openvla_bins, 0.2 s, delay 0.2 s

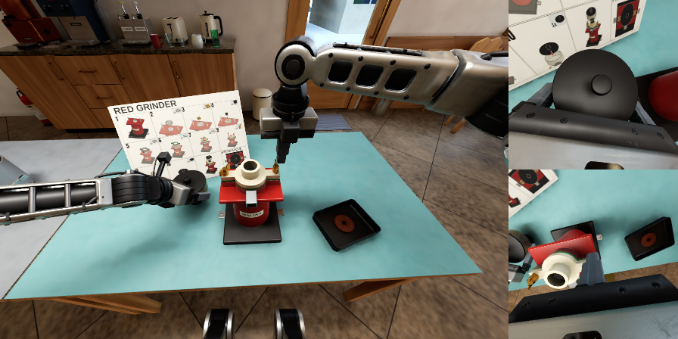R 68 -30 425, -1 70 72, 100 -3 4, 0. L -203 67 552, 25 11 96, 92 28 -28, 103. Base. Head 0 46. Camera 506, 0 -70 -72

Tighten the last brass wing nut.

125 139 118 128 128 128 0 128 128 128 128 128 128 216 128 128 128 128 128
